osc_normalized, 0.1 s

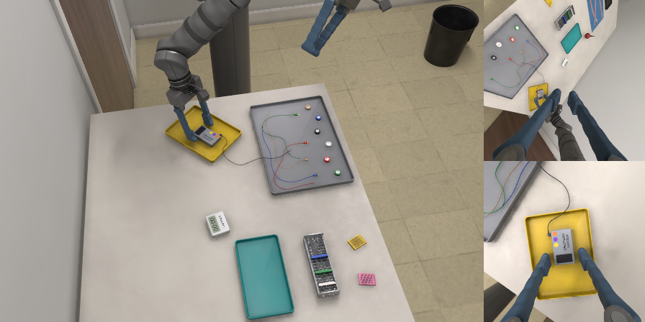R 365 -339 29, 24 7 -97, 33 -94 1, 60. L 570 -119 354, 11 -71 -69, 20 -67 72, 16. Camera 1207 -717 1061, -52 32 -80, 56 83 -3

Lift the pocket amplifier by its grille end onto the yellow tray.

[0.010, -0.020, 0.101, 0.000, 0.000, 0.000, 0.03, 0.000, 0.000, 0.000, 0.000, 0.000, 0.000, 0.74]
